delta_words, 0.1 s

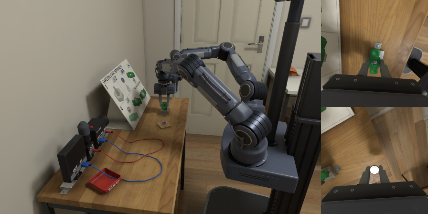R 86 564 1418, -1 100 0, 47 0 88, 25. L 14 574 1231, 0 100 0, 100 0 -8, 30. Base. Camera 631, -1 43 90, 100 1 0

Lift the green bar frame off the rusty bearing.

R right 0 close 25 L left 28 up 6 near 28 tipaway 0 close 30 B500500500
